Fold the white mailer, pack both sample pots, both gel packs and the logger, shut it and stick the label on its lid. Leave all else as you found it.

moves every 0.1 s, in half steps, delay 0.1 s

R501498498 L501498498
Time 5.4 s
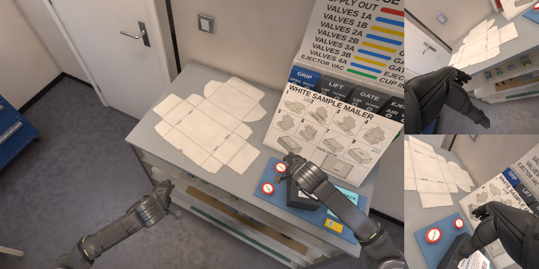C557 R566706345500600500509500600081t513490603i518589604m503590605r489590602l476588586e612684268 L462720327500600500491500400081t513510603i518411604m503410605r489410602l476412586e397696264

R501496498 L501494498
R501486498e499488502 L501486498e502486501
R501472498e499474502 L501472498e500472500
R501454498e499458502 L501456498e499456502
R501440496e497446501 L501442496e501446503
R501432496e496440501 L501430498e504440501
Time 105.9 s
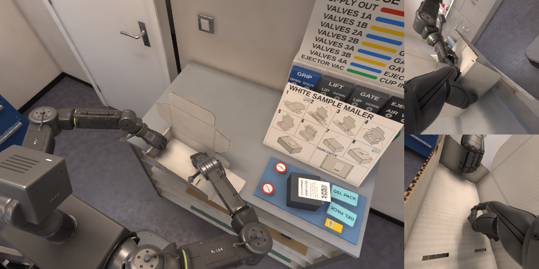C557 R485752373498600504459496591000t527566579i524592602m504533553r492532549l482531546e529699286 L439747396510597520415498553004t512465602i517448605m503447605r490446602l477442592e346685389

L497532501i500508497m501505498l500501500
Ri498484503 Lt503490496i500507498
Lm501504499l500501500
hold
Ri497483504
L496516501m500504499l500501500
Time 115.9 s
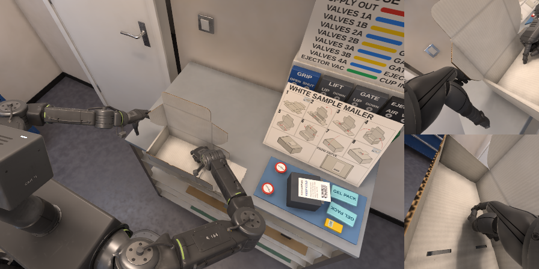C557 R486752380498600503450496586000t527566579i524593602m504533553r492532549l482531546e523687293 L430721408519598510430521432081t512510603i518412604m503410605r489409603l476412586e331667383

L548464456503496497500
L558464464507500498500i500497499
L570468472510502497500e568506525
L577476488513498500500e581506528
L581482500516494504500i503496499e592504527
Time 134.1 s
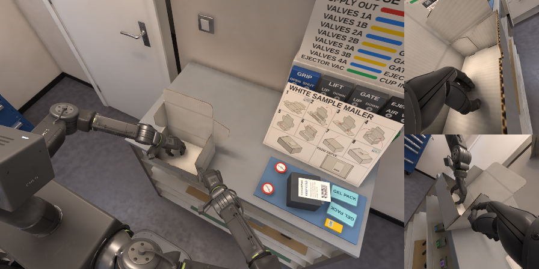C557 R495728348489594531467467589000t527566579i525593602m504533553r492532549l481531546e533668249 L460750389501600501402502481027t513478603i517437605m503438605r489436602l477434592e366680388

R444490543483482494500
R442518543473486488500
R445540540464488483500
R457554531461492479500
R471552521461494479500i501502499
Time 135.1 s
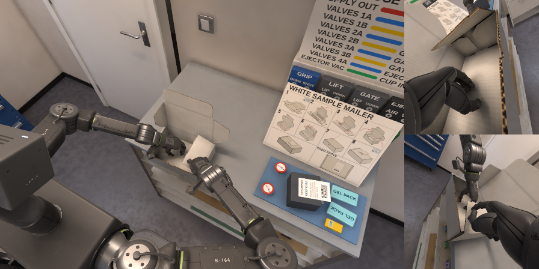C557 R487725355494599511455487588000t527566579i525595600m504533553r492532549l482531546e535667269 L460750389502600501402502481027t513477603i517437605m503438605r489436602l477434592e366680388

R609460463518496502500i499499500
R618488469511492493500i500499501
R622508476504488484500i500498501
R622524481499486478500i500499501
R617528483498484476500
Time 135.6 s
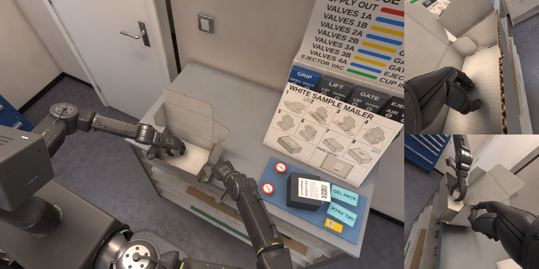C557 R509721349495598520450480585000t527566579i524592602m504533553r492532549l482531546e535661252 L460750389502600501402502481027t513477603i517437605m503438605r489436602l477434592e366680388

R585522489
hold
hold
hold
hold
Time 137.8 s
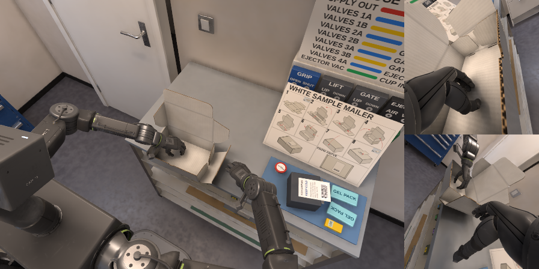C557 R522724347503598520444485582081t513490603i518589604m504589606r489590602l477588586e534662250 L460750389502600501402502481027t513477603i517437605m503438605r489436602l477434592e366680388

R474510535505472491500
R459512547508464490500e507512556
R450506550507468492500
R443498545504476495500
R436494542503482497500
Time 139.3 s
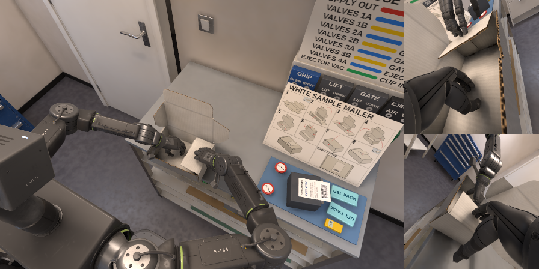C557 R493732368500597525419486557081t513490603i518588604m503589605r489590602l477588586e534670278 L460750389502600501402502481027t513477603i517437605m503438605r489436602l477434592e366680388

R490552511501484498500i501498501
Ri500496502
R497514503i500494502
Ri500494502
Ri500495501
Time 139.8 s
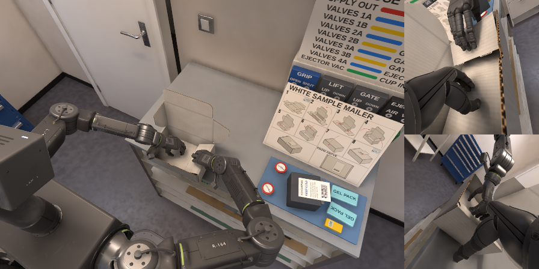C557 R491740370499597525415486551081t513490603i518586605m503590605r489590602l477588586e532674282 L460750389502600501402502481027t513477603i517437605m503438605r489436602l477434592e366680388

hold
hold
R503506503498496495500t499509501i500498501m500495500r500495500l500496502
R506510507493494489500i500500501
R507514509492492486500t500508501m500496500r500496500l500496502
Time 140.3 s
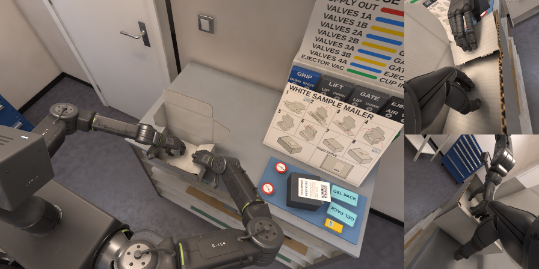C557 R491741370499597525414487550079t513495604i518586605m503587605r489587602l477584588e531675283 L460750389502600501402502481027t513477603i517437605m503438605r489436602l477434592e366680388

R509516510491492484500t500506500i500501500m500495500r500496500l500495502
R509518505491494484500t500505500r500496500l500495502
R510520502493498485500t500505500m500501500r500496500l500494502
Rt500506500m500501500r500496500l499495501
R504510499t500506500r500499500l499497500
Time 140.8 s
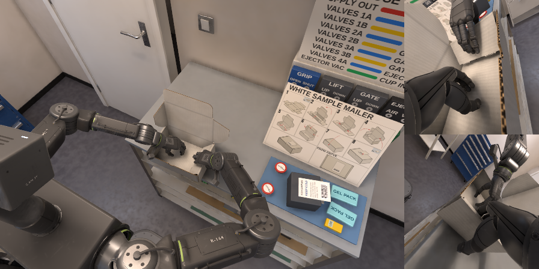C557 R493744371508598520411498546070t513504604i518587605m504585605r490581602l478573592e530674288 L460750389502600501402502481027t513477603i517437605m503438605r489436602l477434592e366680388

Rt500505500r500501500l499503499
Rt500504500l499504499
R500502500498500499500t500504500
Rt500504500
hold
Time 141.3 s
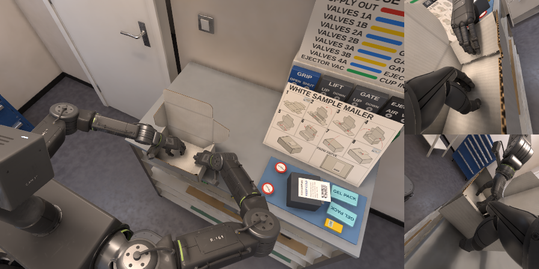C557 R494745371509598519412499547063t513511605i518587605m504585605r489582602l477575592e530674288 L460750389502600501402502481027t513477603i517437605m503438605r489436602l477434592e366680388

Rt500503500
R501504498504500508500
R503506497509500516500t500502500
R506506496513500524500t500502500
R508506496514502526500t500502500
R508506496515502529500t500502500
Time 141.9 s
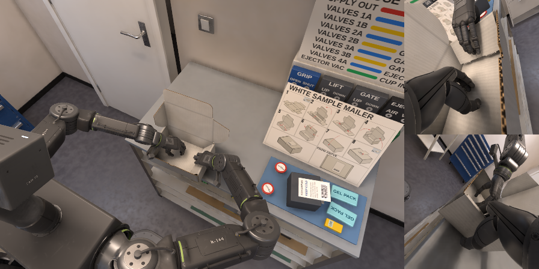C557 R494745371503597522412492546059t513515605i518588605m504586605r489583602l477575592e530676286 L460750389502600501402502481027t513477603i517437605m503438605r489436602l477434592e366680388

R508506496514500526500r500499500
R508504496512500519500t500502500
Rr500499500l500499500
Rl500499500
R503500499501502503500t500502500l500499500
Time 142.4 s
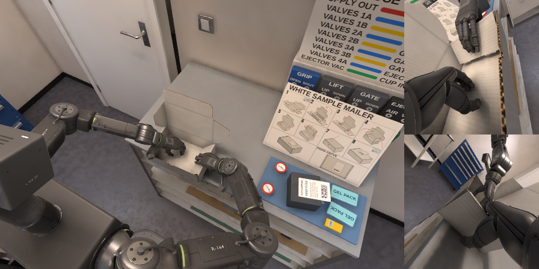C557 R494746370488595530414475544057t513517605i518587605m504586605r489583602l477578591e529683281 L460750389502600501402502481027t513477603i517437605m503438605r489436602l477434592e366680388

hold
hold
Rt500502500
hold
R505500498
Rt499502500
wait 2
Rt500502500
hold
Rt500502500
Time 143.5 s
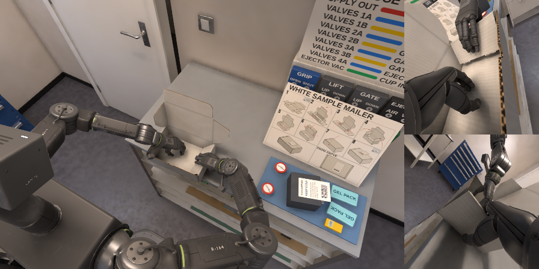C557 R494746371487595530414474544051t513523605i518587605m504586605r489583602l477578591e529683281 L459750389502600501402502481027t513477603i517437605m503437605r489436602l477434592e366680388

Rt500502500
Rt500502500
Rt500502500
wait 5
Rt500499500i500497501l500503499
Rt501511496i500491503m500495501r500497501
Rt503523489i500484503m500490500r500495501
R503500499t504530483i499478502m500488500r500494501l500499500
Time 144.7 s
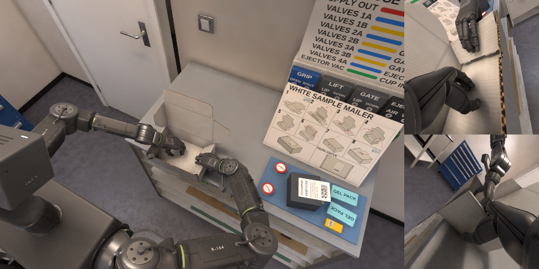C557 R494746370487595530414474545045t513528604i518585605m504585605r489583602l477580590e529683281 L460750389502600501402502481027t513477603i517437605m503438605r489436602l477434592e366680388

Rt503521488i499482502m500491500l500498501
Rt503520490i499486500m500493500r500496500
Rt503520489i500489499m500494500r500497500l500495502
Rt503522487m500495499r500497500l500497501
Rt503523487i500490498m500495499r500496499l500497501
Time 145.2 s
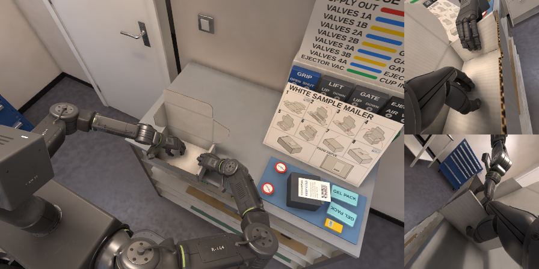C557 R494746370488595530414475545020t514539600i517571607m504572605r489575603l477580590e529683281 L460750389502600501402502481027t513477603i517437605m503438605r489436602l477434592e366680388

Rm500494499l500492502
Ri500488499r500495499
Rt503523486i500488499m500493499r500495500
Rr500495500l499498501
hold
Rr500497500
hold
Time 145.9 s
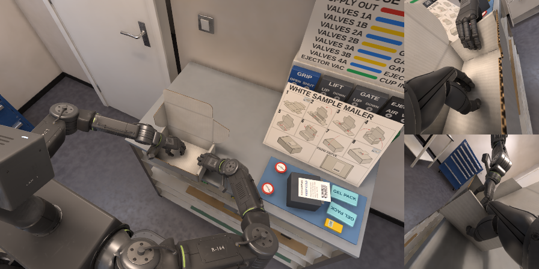C557 R494746370488595530414475545019t514540601i518571606m504571605r489572602l477576591e529683281 L460750389502600501402502481027t513477603i517437605m503438605r489436602l477434592e366680388

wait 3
R496500501l500497501
hold
hold
R494494500495500492500i499489499
R493486502487500478500
R490476503482500468500e512438536
R490466503483502466500t503525485i500487498m500492498r501495500l500499500e513428541
R492468504486502474500l500499500e508444531
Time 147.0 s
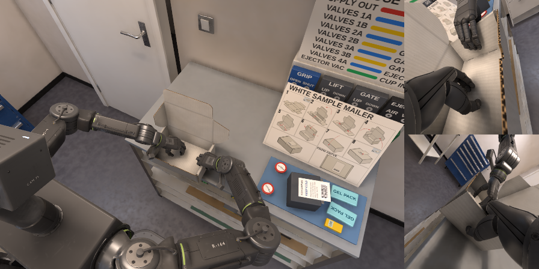C557 R494745370499597523412488546019t514539602i517571606m504571605r489571602l477573592e530679283 L460750389501600501402501481027t513478603i517438605m503439605r489436602l477434592e366680388

R497474503t503527484i500486499m500492499l500499500
Rt503528482i500485498m500491499
Rl500499500
Rt502528482l500499500
Rm500490498
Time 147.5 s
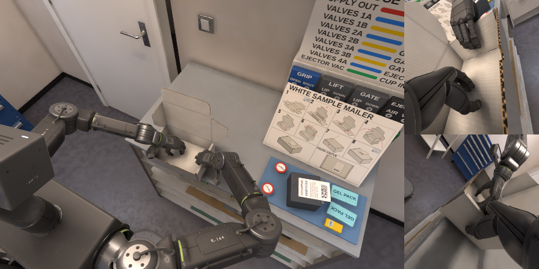C557 R494742370508598519411498546018t515540602i518570606m504570605r490570602l477572592e531672287 L460749389502600501402503481028t513479603i517438604m503439605r489436602l477434592e366679388

Rt502529481i499485498r500496500l500499500
Ri499485498
Rt502529481i499485498m500490499r500496499l500499500
Ri500485498r500496499
Rt501530480m500491498r500496500
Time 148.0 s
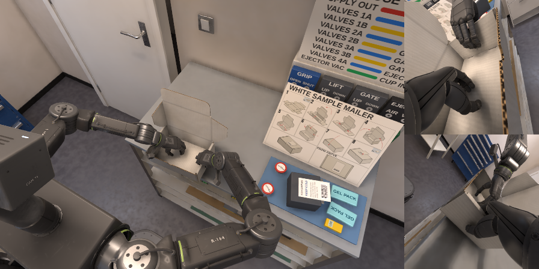C557 R494742370508598519411498546013t515542602i518568606m504568605r490568602l477570592e531672287 L460749389502600501402503481028t513479603i517439604m503439604r489436602l477434592e366679388

R495488502t501531480i499486497m500491498r500496500l500499500
R495482502t501532480i499486497m500491498
R493478502t501532480i499486497m500491498r500496500
Rt502527483i500488498m500492499r500494499
Rt503528481i500486497m500490498
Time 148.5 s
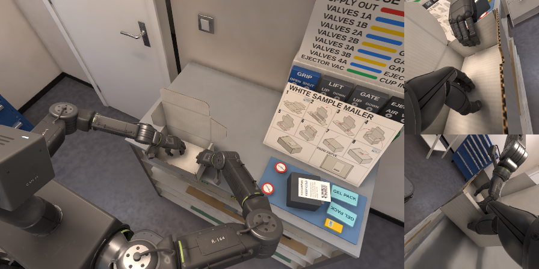C557 R495741370508598519412499547004t514548602i518563605m504564605r490565602l477569592e531672287 L460749389502600501402502481029t513481604i517439604m503440604r489436602l477435592e366679388

R495490502t503529480m500489497
hold
Rm500490497
Rt503530479
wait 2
R495500502500500500500
R495508502501500498500
R495516502499500496500
R493520502498502495500
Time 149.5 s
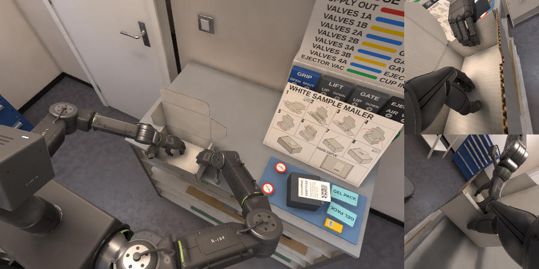C557 R495741370509598518411499546004t514547602i518563605m504564605r490565602l477569592e531672287 L460750389502600501402502481029t513481603i517439604m503439605r489436602l477435592e366679388

R493522502498502495500
R494522500498500495500
R494522500497500497500
hold
R496520501t505530479i499483495
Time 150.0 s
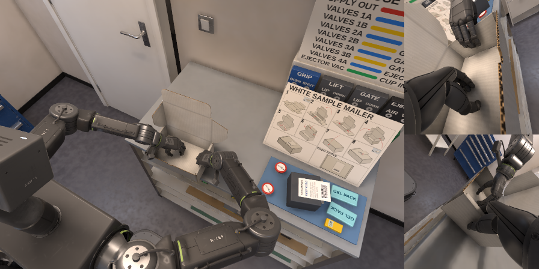C557 R494744370512598518411502546004t513547602i518563605m503563605r490564602l477569592e530672289 L459750389501600501402501481029t512480603i517438605m503438605r489436602l477435592e366679388

hold
hold
R496524501t505528482i500485497m500492498
R496528501t504523486i500488497m500493498r500497500
R496534501t503520489i500490498m500494499
R496536501t503518491i500492499m500495500
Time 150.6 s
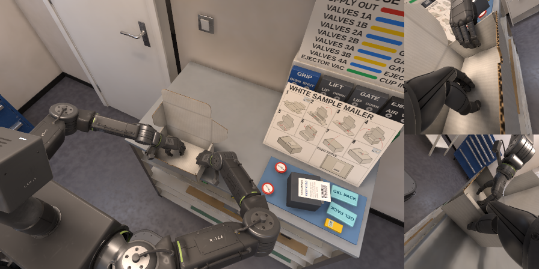C557 R494744370512598518411502547004t513546603i517562605m503563604r490564602l477569592e530673289 L459750389501600501402501481029t511480603i517438605m503438605r489436602l477435592e367679388

R498538499t503516492i500494499m500496500
R498534499t503515492
R498530499t503515493i500495499m501497499
R496530499t504514494i500496500l500501500
Rt504513494
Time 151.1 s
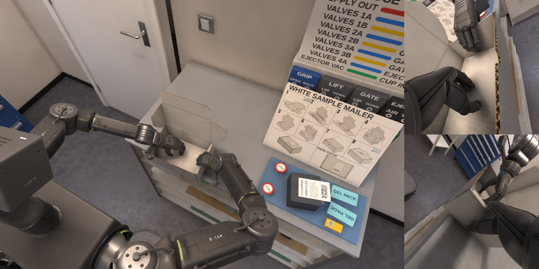C557 R494748371512598518412502547005t511545603i517561604m503562605r489563602l477569592e530675290 L459750389501600501402501481029t512480603i517438605m503438605r489436602l477435592e366679388

Rm500498500
hold
Rt503513494
hold
hold
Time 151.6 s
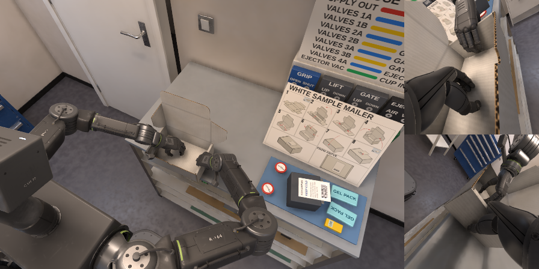C557 R494748371512598518412502547005t511544603i517561605m504562605r490562602l477570592e529675290 L459750389501600501402501481029t512480603i517438605m503438605r489436602l477435592e367679388

R496516499498498499500 L494506500499498502500
R494508500500496500500t505522489i500492498m500496499r500497500 L492496499
R492500499501494503500t507531480i500486496m500492498r500496499l500499500 L489486500499496502500
R492494499t507532480r500495499 L491478501500496500500m500499500
R501494496501498503500i500485496m500491498e503496499 L504478499
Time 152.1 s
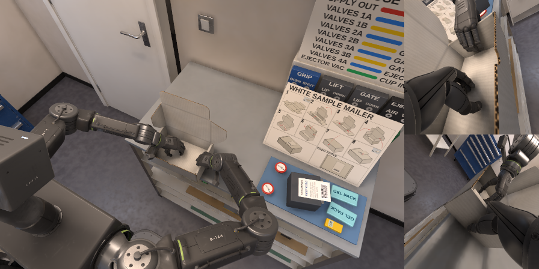C557 R494748371510598518411501545004t511545603i517561605m503562605r489562602l477570592e529675289 L459750389500600501402500480033t513483604i517437605m503437605r489436602l477435592e366679388

R515494493i500484496 L518484496t500502500
R533496491m500491497l500499500 L534492493t500501500
R544498491500502500500 L546496496500502500500
R552500491 L555498495
R557500491500504500500 L559498496500504500500e563496495
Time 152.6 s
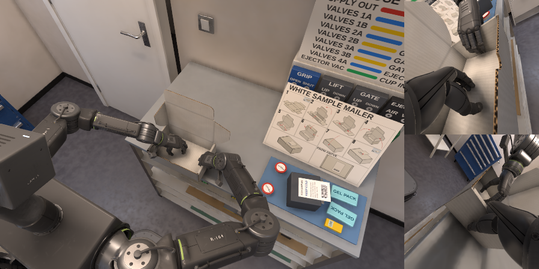C557 R497747370509598519410500545004t512545603i518561605m503562605r489562602l477568592e530675288 L463747389500600500402500479035t513485604i517437605m503436605r489436602l477435592e369679389

R559498490 L560498494500504500500
R557500489502504501500 L560500494
R555500490502504501500 L560500494503504499500
R552500491 L555500495
R548498492500504500500 L548498496501504498500
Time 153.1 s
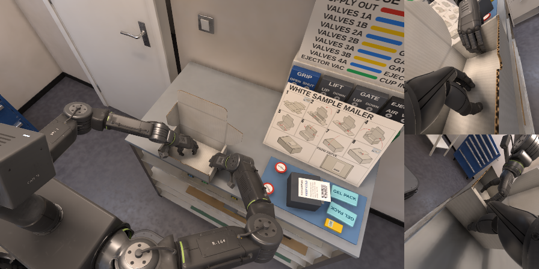C557 R509747369510598518412500547004t512545603i518561605m503562605r489562602l477568592e531675284 L475747388500600500402500482035t513485604i517437605m503436605r489436602l477435592e381679387

R539498493 L539500497
R525498494 L527512497
Rt505530480i499483495 L514524497
L503530499
L498526499
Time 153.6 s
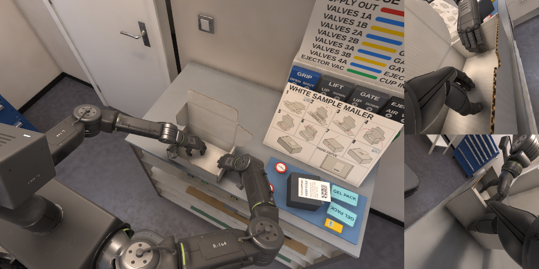C557 R516747368510598518412500548004t512545603i518561605m503562605r489562602l477568592e531675282 L483749388500600500401500483035t513485604i517437605m503436605r489436602l477435592e388680385

R498498499502500501500 L496518499
hold
R497496501 Li500499500
hold
Li501498501
Lt500499501
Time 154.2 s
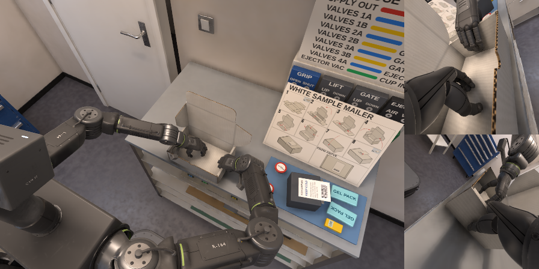C557 R517748367510598518412500548004t512545603i517561605m503562605r489562602l477568592e531676283 L483750387500600500401500484036t512485604i517437605m503437605r489436602l477435592e389681384

R498498499500500500500t504529481m501491497r501495499
Lt500499501
hold
Li500497500
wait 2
L496518501
hold
Rt504528482i500484496
R500500500500500500500t501514493i500492499m500496499r500498500 Li501497501
Rt500499500i499500500m500501500r500501500
Ri500501500l500501500
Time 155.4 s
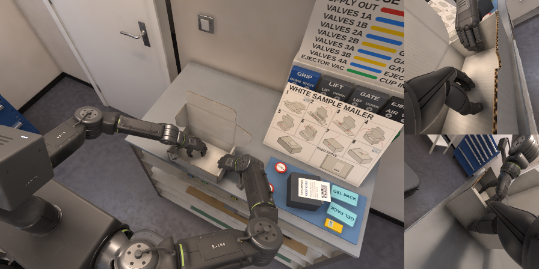C557 R517748367510598518412501548005t511545603i518562605m504562605r490562602l477568592e531676283 L483750387500600500401500484036t513485605i518437605m503437605r489436602l477435592e390681384

R500500500t500499500i500502500m500502500r500502500l500502500
Rt500499500i500502500m500502500r500502500
Rt500498500i500503500m500503500r500503500l500503500
Rt501484500i500508500m500508500r500508500l500508499 Li500496500
Rt501475501i500514500m500513500r500513500l500511497
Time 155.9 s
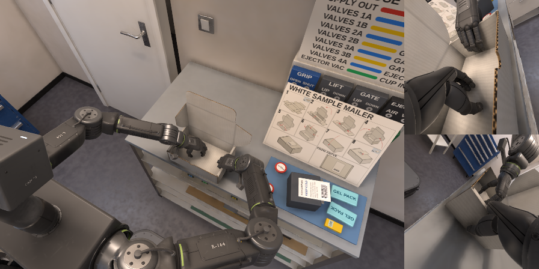C557 R517748367510598518412501548012t511541603i517566605m504566605r490566602l477572592e531676283 L483750387500600500401500483035t513485605i518437606m503437605r489436602l477435592e390681384

Rt501469501i500517500m500517500r500517500l500511495
Rt500472501i500516499m500517500r500516500l500509495
Rt500476500l499506497
Rt500480498i500504499r500507500l499505497
Rt500487498 Li500498500
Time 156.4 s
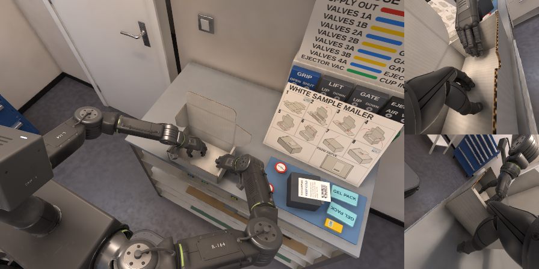C557 R517748367510598518412501548076t512500605i517589604m504588605r490587602l477585587e531676283 L483750387500600500401500484036t513485605i518436605m503437605r489436602l477435592e390681384

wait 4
Lt500501500
Li499499501
hold
hold
hold
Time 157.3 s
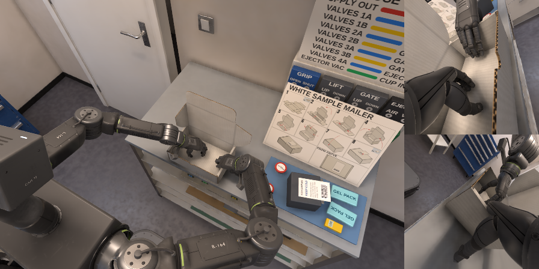C557 R517748367510598518412501548081t512490603i517588605m504589605r490591603l477585587e531676283 L483750387501600500401501484036t512485604i517436605m503437605r489436602l477435592e390681384

hold
Li500498500
Lt501499500
hold
hold
hold
hold
hold
hold
hold
Lt501499501
hold
Li500499500
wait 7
Li500500501
hold
hold
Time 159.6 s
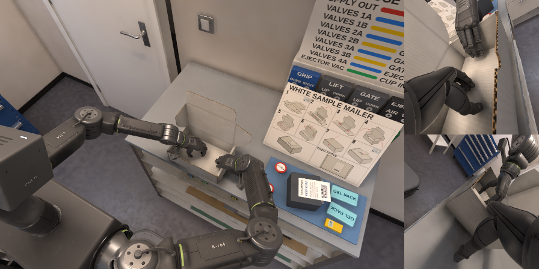C557 R517748367510598518412501548081t512490603i517588605m504589605r490591603l477585587e531676283 L483750387500600500401500484036t513485605i518436605m503437605r489436602l477435592e390681384

Lt501499500
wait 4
Lt501498500
Li500500499
R499482502
R497452501502500501500
R497426501
R498412499
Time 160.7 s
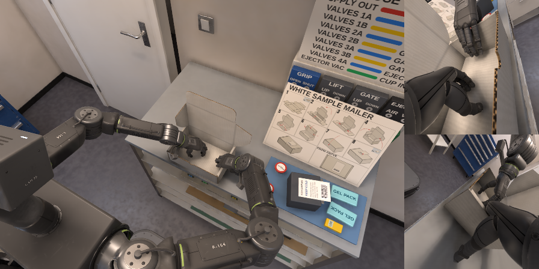C557 R517745367510598518412500548081t512490603i517588605m504589605r490591603l477585587e532675282 L483750387500600500401500484036t513485604i518436605m503437605r489436602l477435592e390681384

R500406500 Lt501498501
R502406501499500502500e511458487 Li500500501
R511414493500508506500e511462481
R527428484500518511500 Lt501498501
R541448475502530518500
